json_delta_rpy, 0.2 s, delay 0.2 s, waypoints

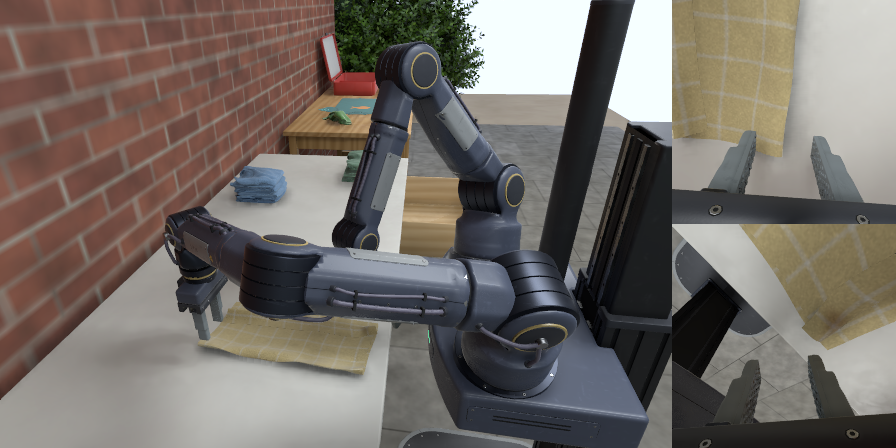R 266 -9 853, -27 -19 -94, 82 -55 -12, 40. L 615 99 875, 0 -1 -100, 4 100 -1, 46. Base. Camera 214 729 1457, 19 -87 -46, -98 -19 -3

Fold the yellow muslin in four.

{"right": {"position": {"x": 1.2, "y": 24.9, "z": -3.7}, "rotation": {"roll": -5.0, "pitch": -5.3, "yaw": -13.4}}, "left": {"position": {"x": 0.0, "y": -0.1, "z": 0.0}}, "base": {"forward": 0.5, "left": 0.4, "turn_left": 0.0}}
